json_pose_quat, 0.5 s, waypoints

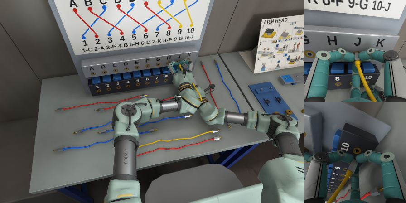R 682 -180 923, 98 19 -6, -8 13 -99, 8, tips 0 -13 131, 10 5 131, -11 7 131. L 700 -129 1044, 99 -11 -2, -8 -81 57, 9, tips 0 15 131, 9 -4 130, -11 -5 131. Base. Camera 74 168 1698, 55 -16 -82, -23 -97 3
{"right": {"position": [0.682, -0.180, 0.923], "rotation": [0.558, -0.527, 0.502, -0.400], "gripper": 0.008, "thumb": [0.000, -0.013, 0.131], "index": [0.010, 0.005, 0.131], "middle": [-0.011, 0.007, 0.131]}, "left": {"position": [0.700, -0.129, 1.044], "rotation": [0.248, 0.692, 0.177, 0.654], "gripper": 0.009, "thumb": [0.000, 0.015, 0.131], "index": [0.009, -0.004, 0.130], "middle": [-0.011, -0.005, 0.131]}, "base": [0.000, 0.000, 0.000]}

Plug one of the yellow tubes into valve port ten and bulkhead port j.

{"right": {"position": [0.696, -0.181, 0.923], "rotation": [0.589, -0.546, 0.480, -0.353], "gripper": 0.000, "thumb": [0.000, -0.003, 0.124], "index": [-0.003, -0.002, 0.122], "middle": [0.001, -0.002, 0.121]}, "left": {"position": [0.700, -0.129, 1.045], "rotation": [0.248, 0.691, 0.177, 0.655], "gripper": 0.000, "thumb": [0.000, 0.005, 0.124], "index": [-0.001, 0.004, 0.122], "middle": [0.005, 0.005, 0.116]}}
